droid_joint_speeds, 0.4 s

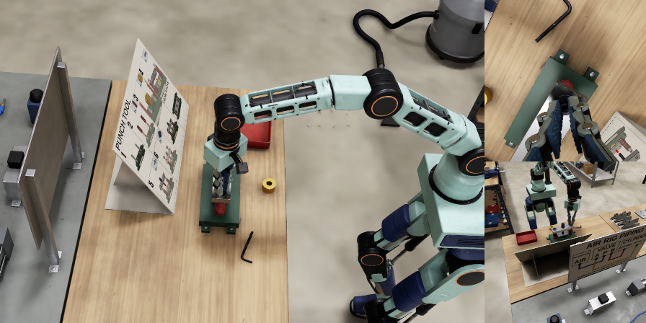R joints -3 52 6 52 -5 77 53, 679 60 1043, 0 0 -100, 71 70 0, 11. Torso joints 398. Base. Camera 739 1086 2410, -6 -63 -77, -100 0 8

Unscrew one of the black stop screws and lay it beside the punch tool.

[0.15, 0.01, 0.35, 0.02, -0.28, -0.01, -1.88, 1.00, 0.000, 0.000, 0.000, 0.000]
